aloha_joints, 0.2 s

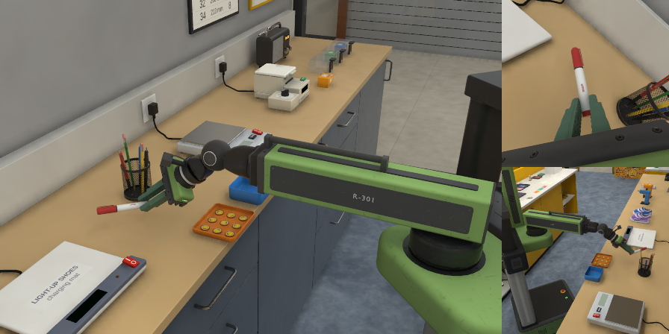R joints 46 5 11 -40 118, 570 -501 65, 62 -47 -63, -3 -81 58, 16. Torso joints 627. Camera 748 723 785, -32 -83 -46, -93 36 0
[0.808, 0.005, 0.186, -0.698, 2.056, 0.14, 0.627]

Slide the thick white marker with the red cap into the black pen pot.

[0.720, 0.009, -0.263, -0.617, 2.152, 0.00, 0.627]
